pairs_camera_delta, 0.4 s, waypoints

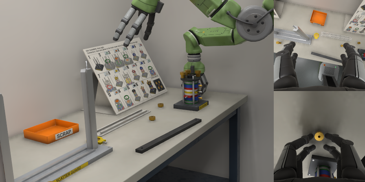R 262 11 1834, 5 97 23, 95 3 -32, 30, tips 18 -23 146, 18 23 147, -18 19 145, -18 -19 145. L -14 -168 1248, -38 83 40, 40 -24 88, 126, tips 18 74 147, 18 -74 147, -18 -74 147, -18 74 147. Base. Camera 478, -5 -97 -23

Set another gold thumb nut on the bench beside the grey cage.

R: position x=+0 y=-4 z=-1 grip=-1 thumb thumb_x=+0 thumb_y=+0 thumb_z=+0 index index_x=+0 index_y=+0 index_z=+0 middle middle_x=+0 middle_y=+3 middle_z=+1 ring ring_x=+0 ring_y=-3 ring_z=+1 | L: position x=+0 y=+0 z=+0 thumb thumb_x=+0 thumb_y=+0 thumb_z=+0 ring ring_x=+0 ring_y=+0 ring_z=+0 | base forward=+0 left=+0 turn_left=+0.0
